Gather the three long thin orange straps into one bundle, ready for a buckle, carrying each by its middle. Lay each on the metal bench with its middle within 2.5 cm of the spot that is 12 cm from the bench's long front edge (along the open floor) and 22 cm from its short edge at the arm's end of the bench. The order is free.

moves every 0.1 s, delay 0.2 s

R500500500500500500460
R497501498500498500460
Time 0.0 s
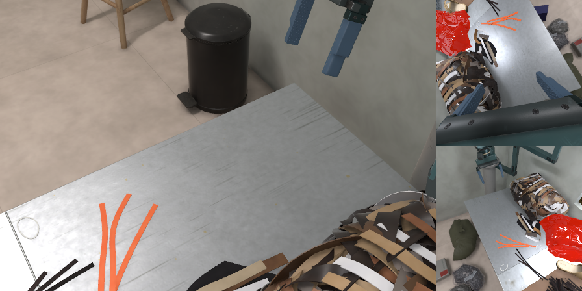C547 R537608391471589466470526592110

R492504496500496501460
R484508492500492502500
R476511487499488504460
R469514483499484505460
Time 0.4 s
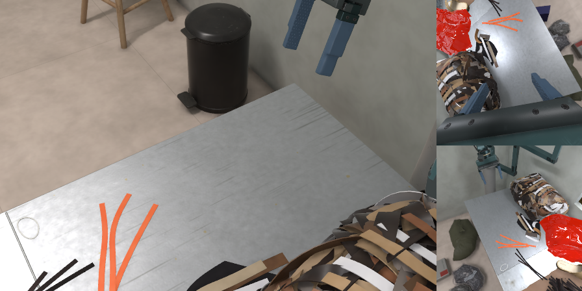C547 R535609390472589465467525591080

R465516481499482505463
R463517481499481505500
R463518481498481505500
R463519480498480506500
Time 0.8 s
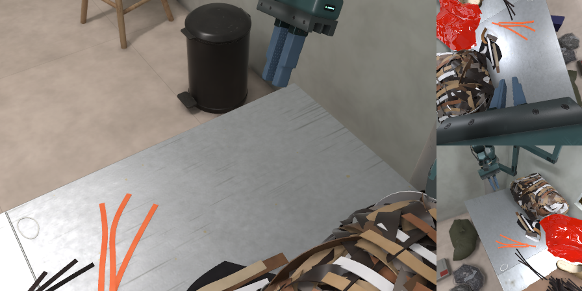C547 R523615384475587458447524581014

R464520481499481506500
R463520481499481506500
R464521481499481505500
R464521482499481505500
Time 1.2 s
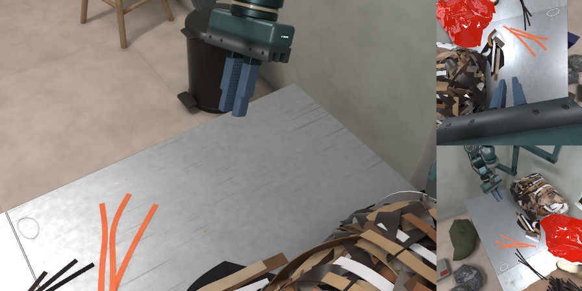C547 R508623376481585451426520564014

R465522482499480506500
R465523482498480506500
R466524482498481506500
R466526482499481506500
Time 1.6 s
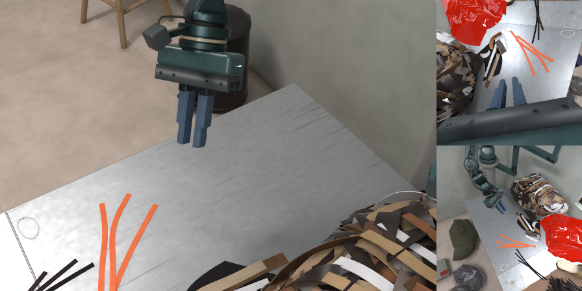C547 R495631369489583446410515541014

R467527483499481506500
R470528485499481505500
R472529486498482505500
R475530487499484505500
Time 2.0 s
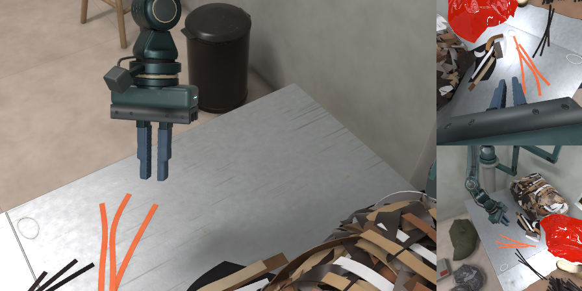C547 R482641362498582443402509516014

R478529489499487504500
R482527491499491503500
R487523494
R492517496
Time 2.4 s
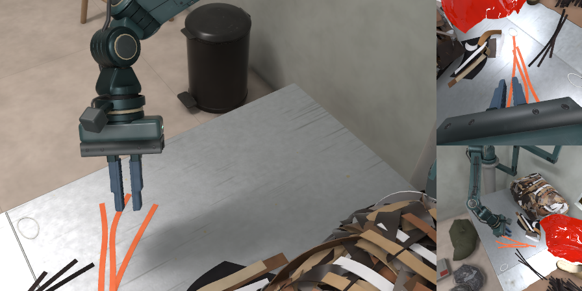C547 R473653358506581442400504495014

R496512498
R499508500
R499505500
R499503500
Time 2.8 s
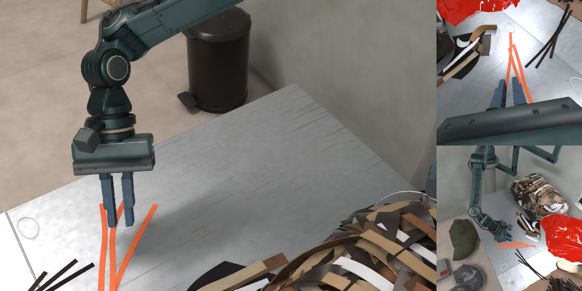C547 R470659356506581442400503493014

hold
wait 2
R500501500
R500503500
R499505500
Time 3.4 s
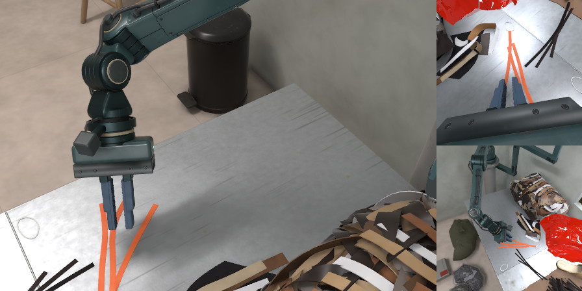C547 R470660356506581441400503493014

R498506499
R498507499
R498506499
R499506499
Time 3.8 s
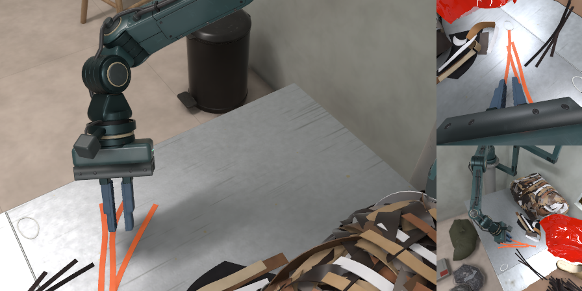C547 R469662356506581441400503494014

R498506499
R499507499
R499507499
R499506499
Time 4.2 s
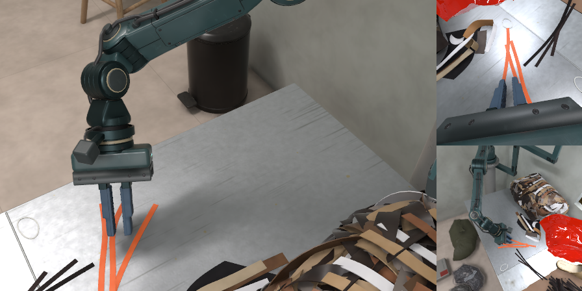C547 R469664356506581441400503493014

R499506500
R500506500
R500506500
R500506500
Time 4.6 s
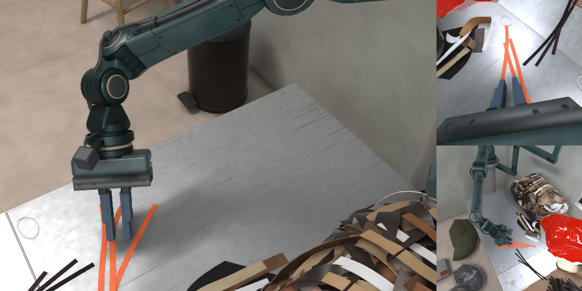C547 R468667355506581441400503494014

R500507500
R500500500
hold
hold
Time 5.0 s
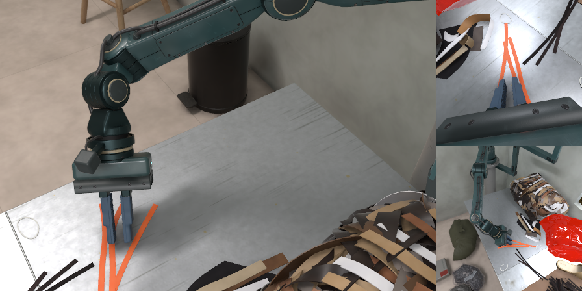C547 R468668355506581441400502493014

hold
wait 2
R501501500
R503501500
R508501500
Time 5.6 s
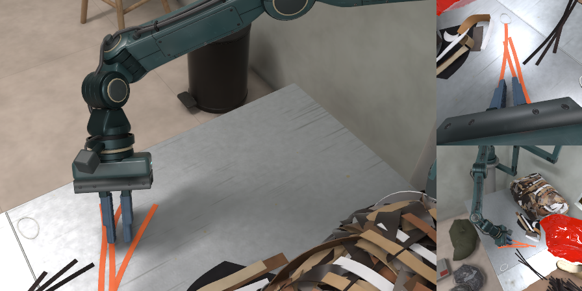C547 R468668355506581441400503494014

R512500501
R510498501500500501500
R503497500500500503500
R493495499
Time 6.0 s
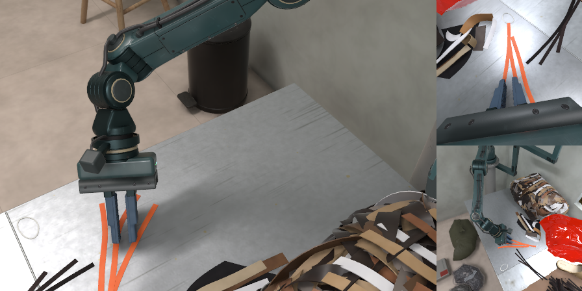C547 R471668355506581441400503494014

R486495499
R489498500
R495501501
R499502500
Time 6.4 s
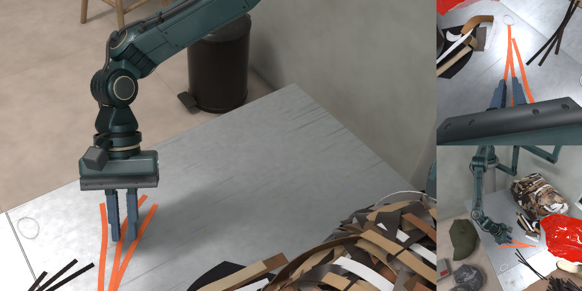C547 R469667355504581441400500494014

R500502500
hold
hold
hold
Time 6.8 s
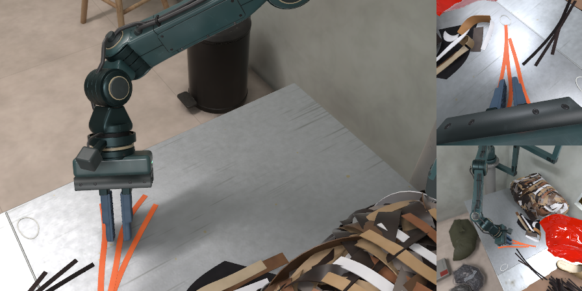C547 R468667355504581441400500494014

R500500501500502500500
R499501502500506500500
R499503503500508500500
R500505502
R501507501
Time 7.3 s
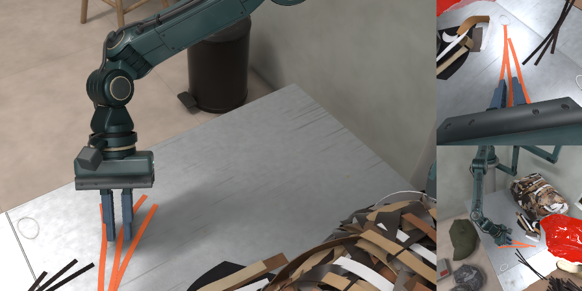C547 R468667356503581441400500495014

R500507500
R500500500
hold
hold
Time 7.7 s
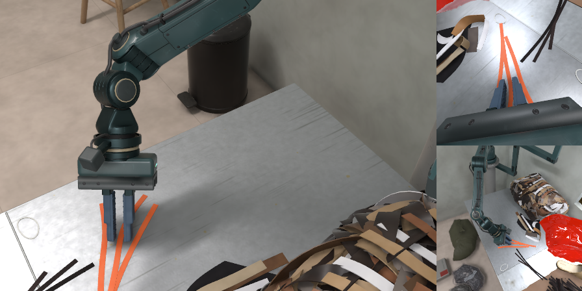C547 R468669356499581441400500501014

hold
hold
hold
R500500500500500500496
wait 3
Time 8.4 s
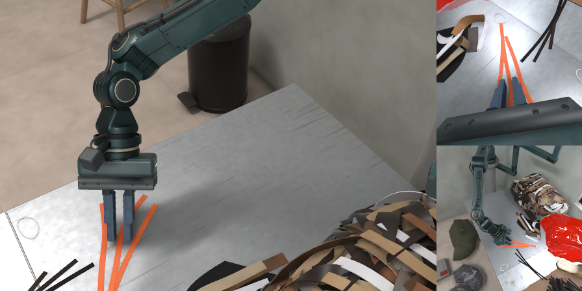C547 R468669356499581441400500501014

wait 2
R500495500
R500488500
R501476501
R503468503500502500500
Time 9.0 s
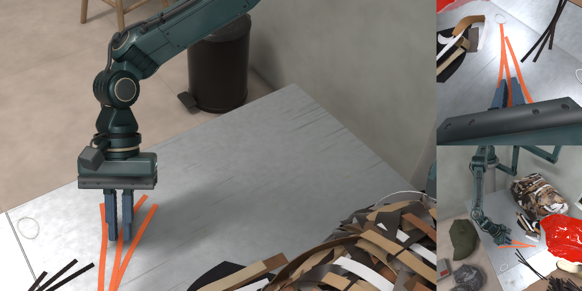C547 R468668356499581441400500501011

R508465508501505500500
R515467514501508500500
R521472519501509499500
R527482525501510499500
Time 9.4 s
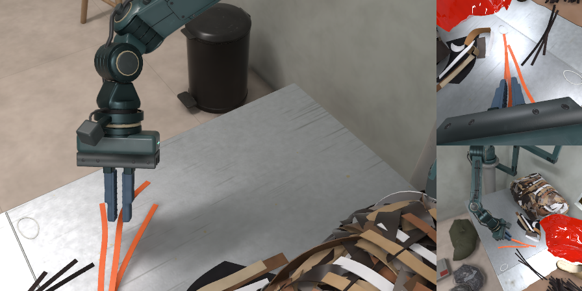C547 R470656358497581442400500505011

R533491529501511499500
R539496534501512500500
R542498537502513500500
R544500539502513499500
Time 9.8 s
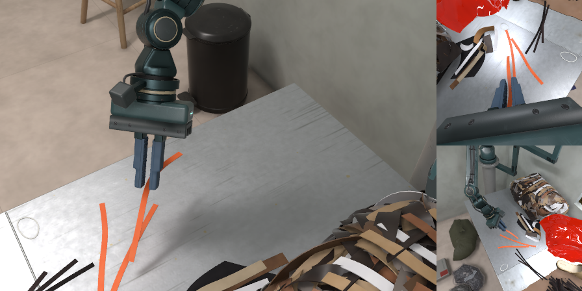C547 R481649368489582443402500520011

R544501538502513499500
R544502539501513499500
R544504538501514499500
R542511538501514498500
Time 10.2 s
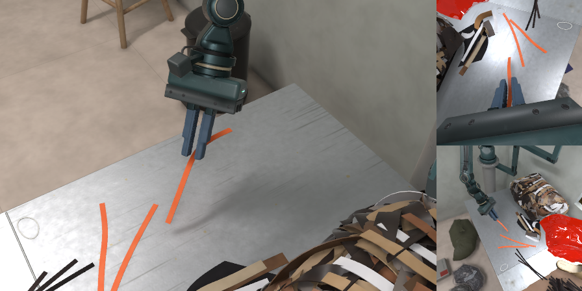C547 R498649383479583448407500537011

R538519534502513499500
R528529525501509499500
R517537514
R507536506
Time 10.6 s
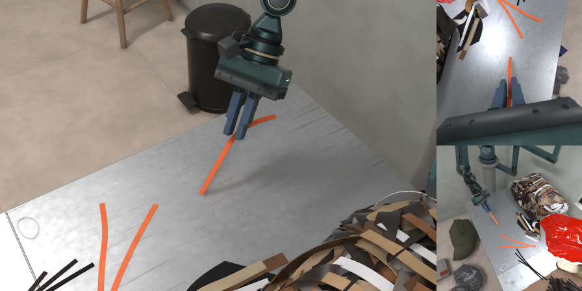C547 R513654397471584454415500553011

R502529502
R500518500
R500511500501500500509
R500505500
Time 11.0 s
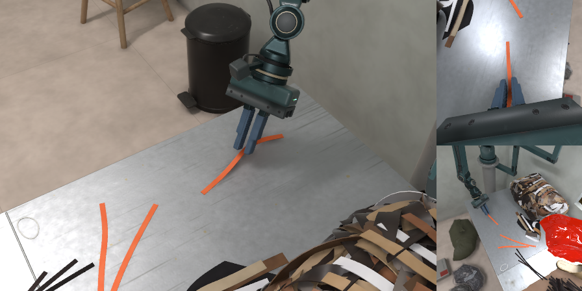C547 R516666400471584454416500555011

hold
hold
hold
hold
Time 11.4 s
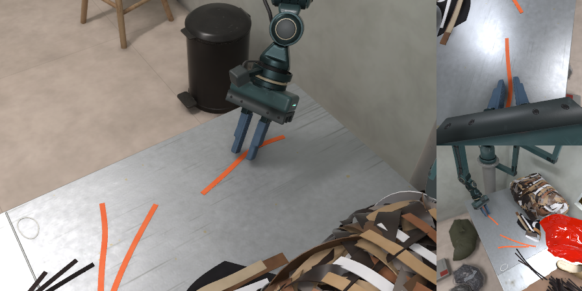C547 R516668400471584455416500555020

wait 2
R499493498499499500500
R495485495499497500500
R487479488499494500500
R477478479499492501500
R468481470499490501500
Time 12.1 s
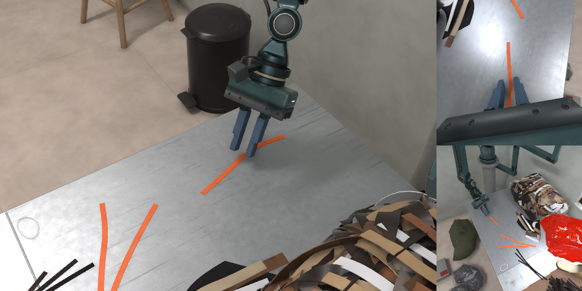C547 R516666399471584454415500553020

R462485464499490500500
R459491462499489500500
R458494460498489500500
R458497461498489501500
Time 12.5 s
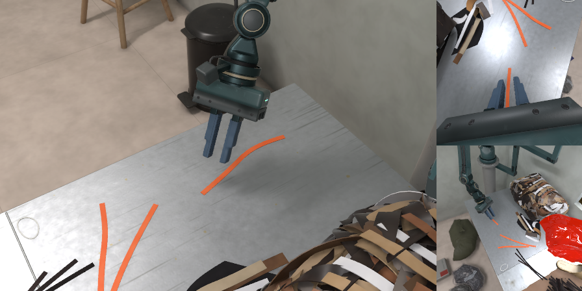C547 R502658387478583449409501541020

R458499461498489501500
R459501461498489501500
R459502462499489501500
R462503465499490501500
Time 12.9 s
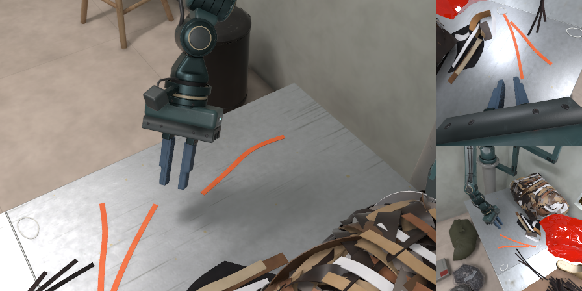C547 R486657371485582445404501526020

R465504469499491501500
R469506473498493501500
R473507476498494501500
R477509479499495501500
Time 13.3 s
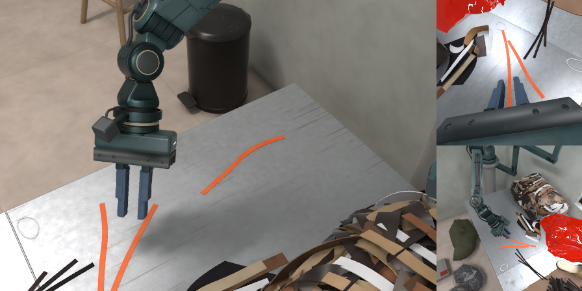C547 R472658358493581442401501513020

R482510483
R486512487
R491511493
R495510497
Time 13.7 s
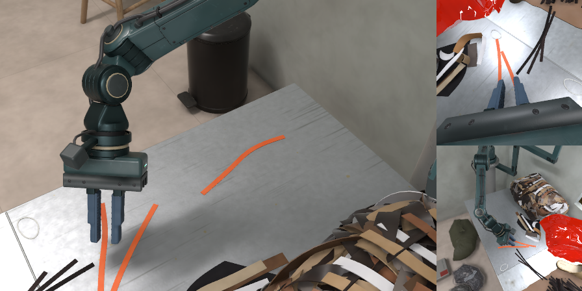C547 R464662351496581441400500508020

R498507499
R499505500
R499502500
hold
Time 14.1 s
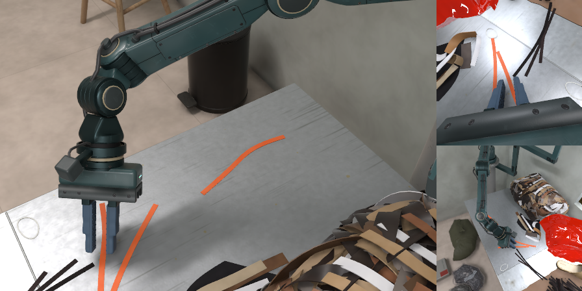C547 R462666349495581441400500508020

R500501500
hold
hold
hold
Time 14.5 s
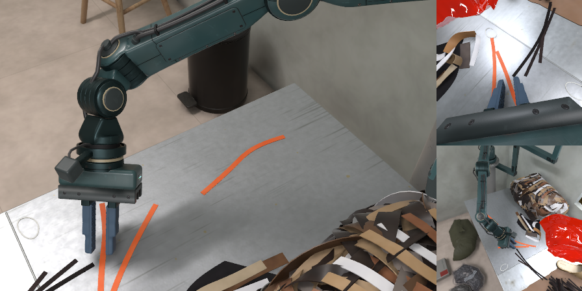C547 R462666349495581441400500508020

R501502500
R501504501
R501506501
R500506501
R500506500
R500506500
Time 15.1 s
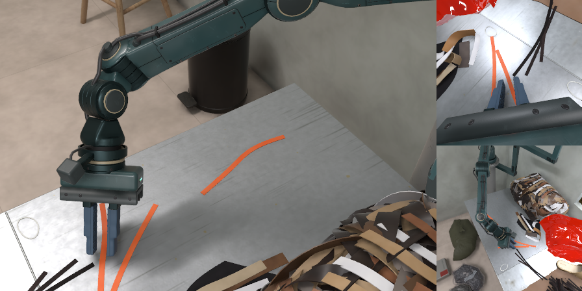C547 R462668349495581441400500508020

R500500500
hold
hold
hold
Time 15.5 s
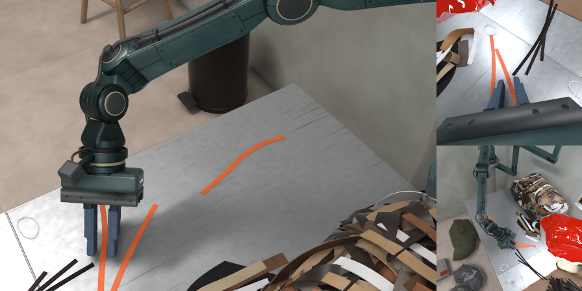C547 R462669350495580441400500508020

hold
hold
R500500500500500500490
hold
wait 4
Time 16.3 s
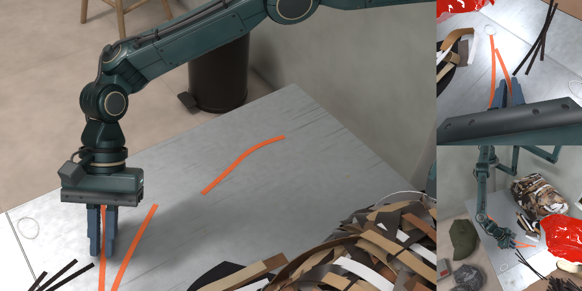C547 R462669350495581441400500508010

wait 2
R500494500
R501487500
R502475501
R503467503500502500500
R506468507500505500500
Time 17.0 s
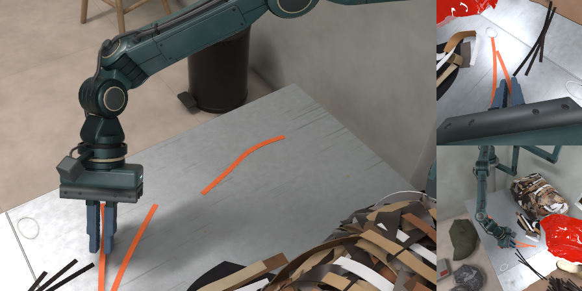C547 R462666350495581441400500508010

R511474511500508499500
R515480513501510499500
R515481514501511500500
R520487518501512500500
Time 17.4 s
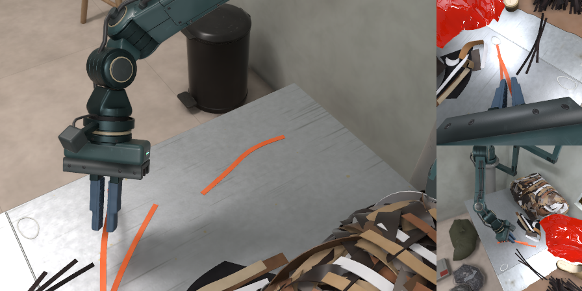C547 R465655352492580441401500514010

R526492524501513499500
R532496529501514499500
R536498532501516499500
R540499536502519499500
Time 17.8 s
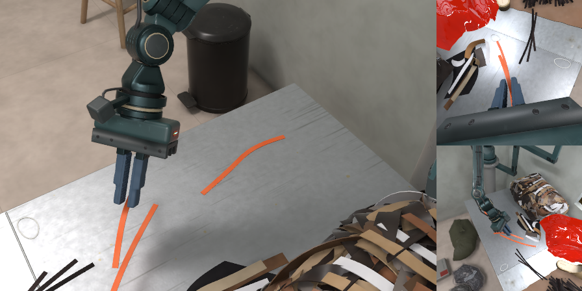C547 R474649360482581445405500532010

R543500539502520498500
R545501541502521498500
R547502542501521499500
R546503541502521499500
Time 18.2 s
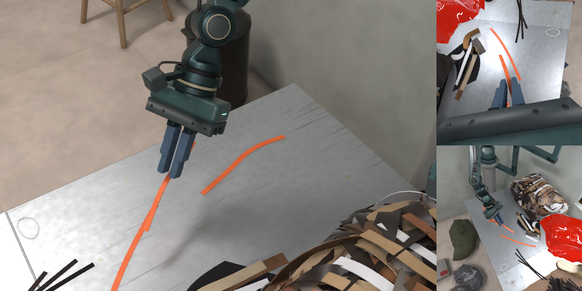C547 R489649374470582452416501554010

R545509541502522499500
R543515539502521498500
R533526530501515499500
R521536518500508499500
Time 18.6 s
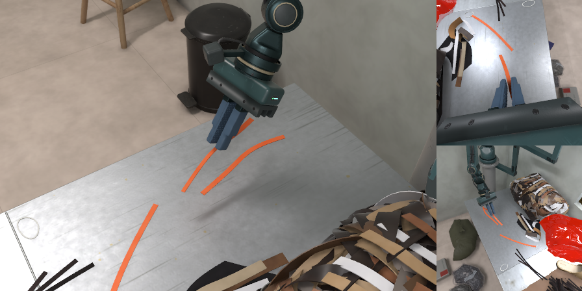C547 R507651390458583465436500576010

R510538509
R504532503
R501521501
R500513500501500500510
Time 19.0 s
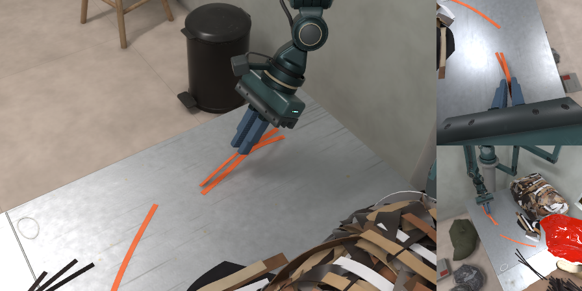C547 R514663397455584469444501583010

R500506500
hold
hold
hold
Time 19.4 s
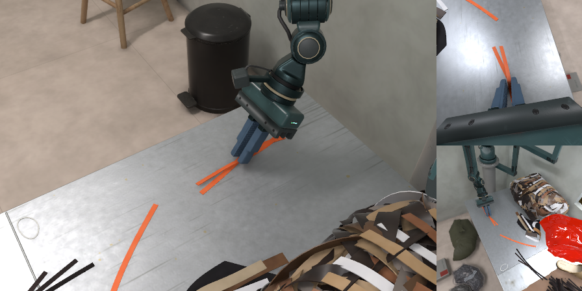C547 R515668397455584470444500583014

hold
R499493498499498500500
R496485495499495500500
R489479487499492501500
R482478478500489501500
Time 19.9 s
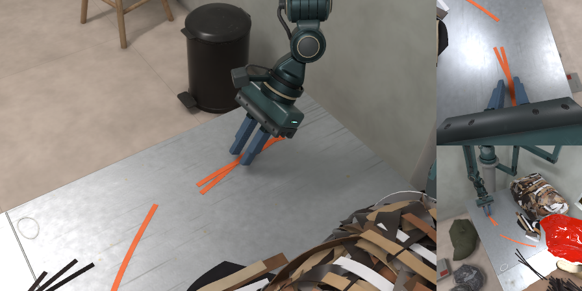C547 R514667397456584469443500582020

R474481468499487501500
R468485462499485500500
R466491459499484500500
R465494457499484501500
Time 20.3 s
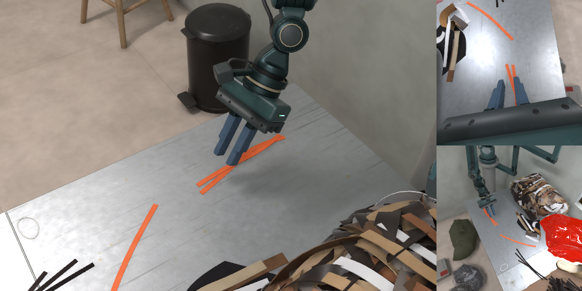C547 R507659388460583462431500572020

R466498457499484501500
R465500458498485501500
R465501458498485501500
R466502459498485501500
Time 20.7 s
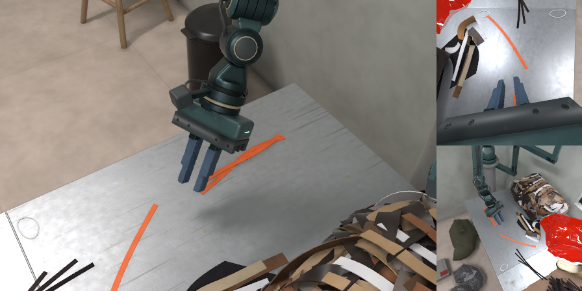C547 R493657371469583453417501556020

R466504458499484501500
R466506460499485501500
R470509464499487501500
R476512471499491501500
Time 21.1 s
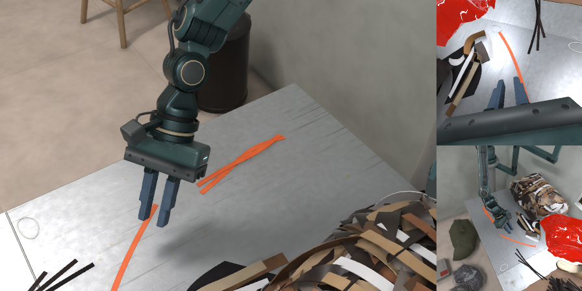C547 R480658355479582446407501537020

R482513479499495501500
R488513487
R494511494
R498509498
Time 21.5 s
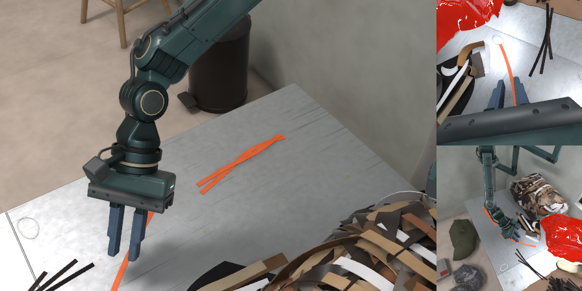C547 R471663344485581443404501526020

R499506500
R500505500
hold
hold
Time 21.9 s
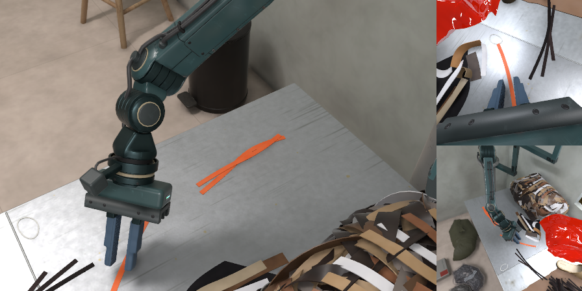C547 R470666343485581443404500526020

hold
R500501500
R500503500
R500505500
R500506500
